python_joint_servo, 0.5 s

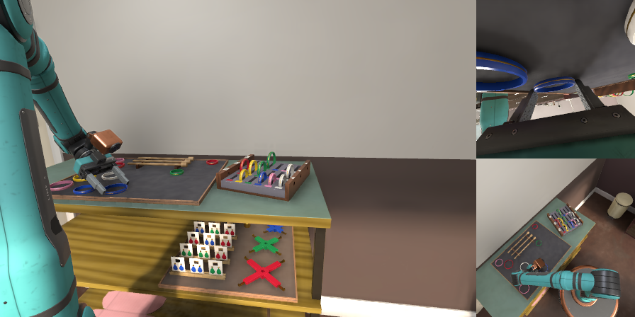R joints -15 2 124 -30 97 149, 478 -7 24, -46 -64 -61, 81 -59 0, 73. Camera -340 -292 314, 95 -13 -27, -14 -99 -3
arm.servo_j([-0.255, 0.036, 2.170, -0.529, 1.695, 2.600])
arm.gripper.move(0.073)

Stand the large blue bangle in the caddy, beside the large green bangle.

arm.servo_j([-0.081, -0.060, 2.131, -0.542, 1.603, 2.413])
arm.gripper.move(0.071)
